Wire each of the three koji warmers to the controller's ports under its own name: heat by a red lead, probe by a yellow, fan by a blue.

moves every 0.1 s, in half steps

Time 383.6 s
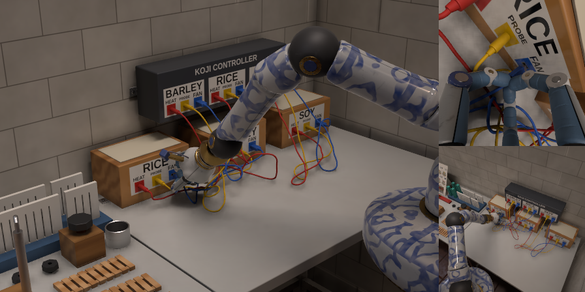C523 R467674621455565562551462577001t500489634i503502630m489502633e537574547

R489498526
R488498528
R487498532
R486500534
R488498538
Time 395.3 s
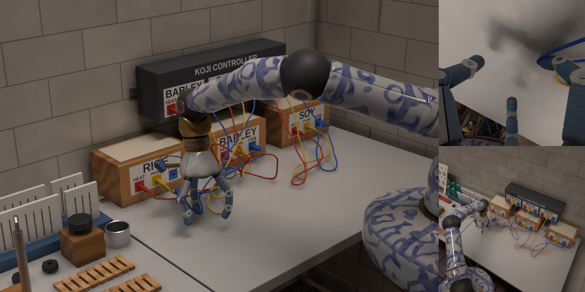C523 R483675577508597477567512574084t500450646i543525646m457525646e532583539

Ri499499500
hold
hold
R500498496504500500500t500503500i497498500m503499500
R501496494509500501500t500508497i492496498m507496496
R500494493514500504500t500511493i489494493m509495493
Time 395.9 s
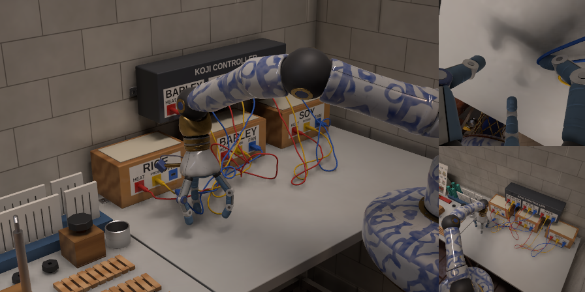C523 R483674576508597478567511574079t500453646i543525646m460523646e533582538

R500492496516500505500t500505500i493496500m506496500
R500490496517500506500t500517496i478487495m519489494
R500490496517500506500t500503498i496498499m502499500
R500490496516500505500t500512494i483490493m514492493
R499492497516500505500t500517491i477487486m520489488
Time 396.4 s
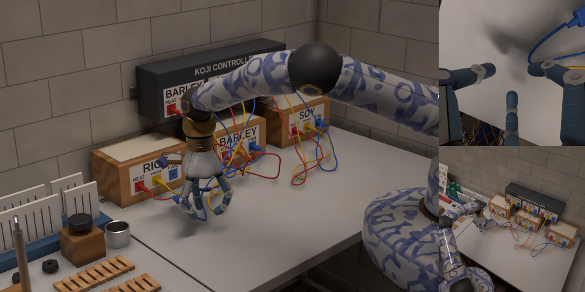C523 R483672575502600492566504575048t500467640i527516641m473515640e535577529

R500494500514500504500t500497500i504502500m495503500
R500494500510500504500t500502498i494496491m507496490
Rt500490500i513508498m487507499e502502482
R500498500503500499500t500492499i512507502m487507503
Rt500491502
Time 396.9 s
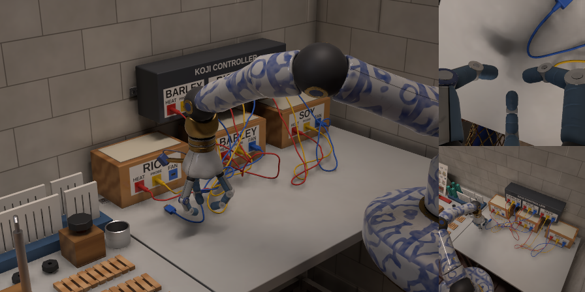C523 R483671575500600500566500575042t500469637i524514634m476514634e536576523

Rm491505506
hold
Rt500501499i498499496m502499496
R497500505503496502500t500512493i493496493m508496493
R490500513511490505500t500514494i490494494m510494494
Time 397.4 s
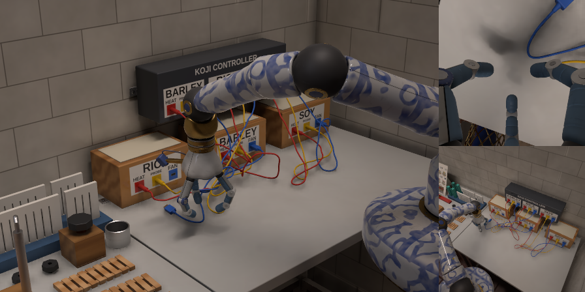C523 R482671575500600501566499575052t500467637i529517636m470517636e536576523

R482500517519486507500t500510495i490494497m510494497
R477502521522482509500t500503499i491495500m508495499
R475502522523480512500i495497500
R474502524523480512500i495497500m505497500
R475502525525480513500t500502500m504498500
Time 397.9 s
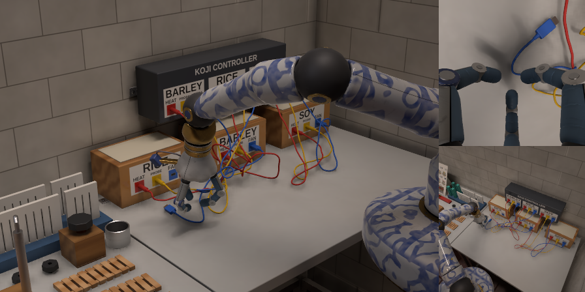C523 R476672582490598519553489584028t500476633i518511633m482511633e536578519

R475502525524480515500t500506500
R474502524523480517500t500507497i494496496m506496496
R474502524523480517500t500502500i499500500m501500500
R475502525522480518500t500502499i496498498m504498498
R478502524520482517500t500500501i502501501m498501501
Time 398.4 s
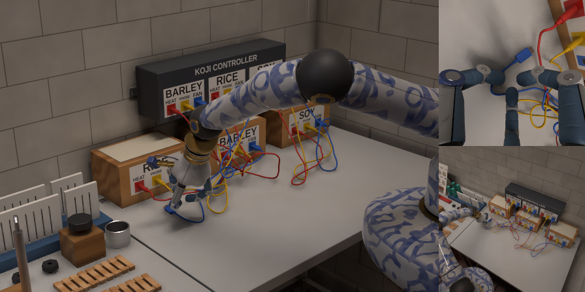C523 R469672589471589535540478589018t500481632i514508632m486508632e537577517

R483502520517486515500i502501501m498501501
R484500514511488512500
hold
R498498503
hold
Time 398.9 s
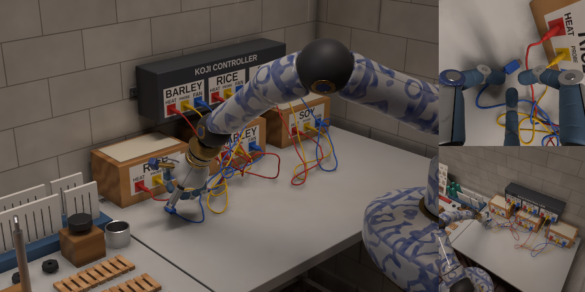C523 R466672592462583540534473590020t500482632i515509632m485509632e538574521

hold
R500500500
R499504502500502500500
R498508503500504500500
R498510503500504500500
R498510503501506498500
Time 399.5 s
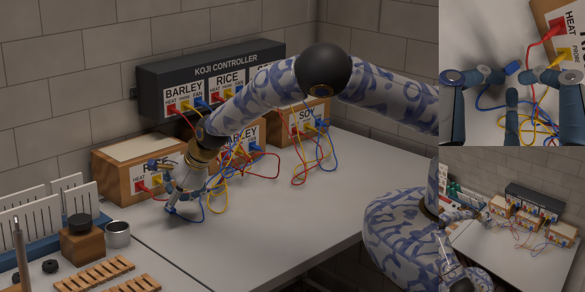C523 R465674593462583541536473589020t500482632i515509632m485509633e537576521

R500510504
R498510503498504499500
R499510506498506499500
R497510505500506500500
R498510503500504500500
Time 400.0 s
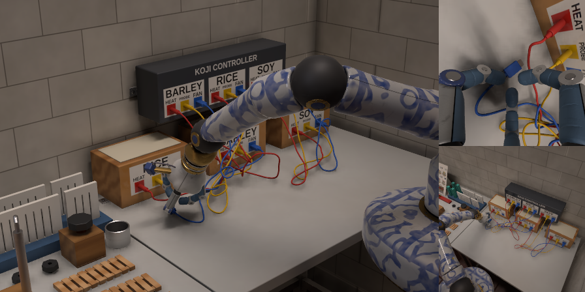C523 R465676594465584542540473587020t500482632i515509632m485509633e535581519

R498508503498504499500
R499510506498506499500
R497510505500506500500
R498510503500504500500
R500510504500504500500
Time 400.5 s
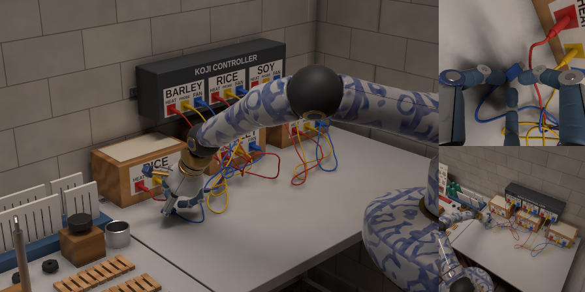C523 R464679595467584543544473586020t500482632i515509632m485509633e534585519

R500510504
R499510502498502499500
R500510500
R499510502
R500510500
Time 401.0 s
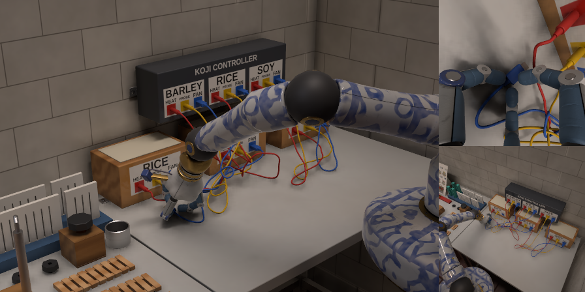C523 R464682596469585543545473585020t500482632i515509632m485509633e533588519

R500508500
R500506500
R500506500
R500506500
R500500500
